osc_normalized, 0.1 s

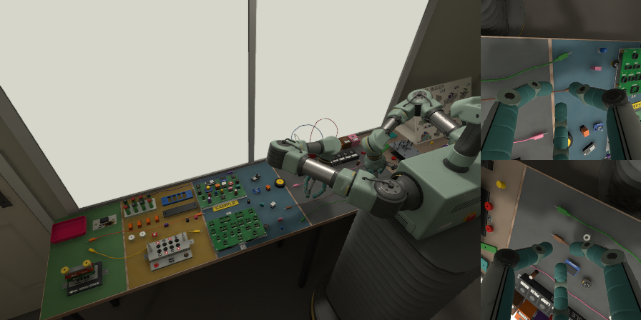R 353 -117 114, 2 -41 -91, 10 91 -40, 26, tips 0 -21 147, 18 11 146, -18 11 146. L 356 246 115, -19 38 -91, -47 78 42, 26, tips 0 21 147, 19 -10 146, -18 -10 147. Base. Camera -338 821 1099, 70 -25 -67, -35 -94 -2

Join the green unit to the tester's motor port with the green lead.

[-0.051, -0.029, -0.082, -0.054, 0.019, 0.029, 0.62, 0.000, 0.000, 0.000, 0.000, 0.000, 0.000, 0.000, 0.000, 0.000, -0.051, 0.017, -0.079, 0.035, 0.043, -0.010, 0.63, 0.000, 0.000, 0.000, 0.000, 0.000, 0.000, 0.000, 0.000, 0.000, 0.000, 0.000, 0.000]
